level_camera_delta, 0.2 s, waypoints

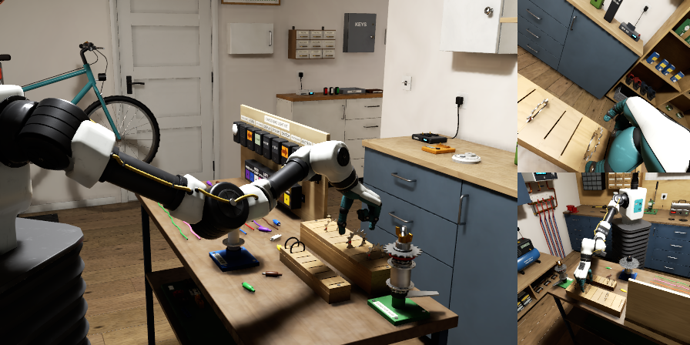R 248 470 1264, -3 100 8, 92 0 40, 48, tips 15 4 124, 15 90 126, 6 43 74, -10 40 66, -21 39 59. Base. Camera 581, 0 25 97, 100 -1 0

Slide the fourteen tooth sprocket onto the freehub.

R499503501500500500499t500500500i500500500m500500500l500500500 B500500500
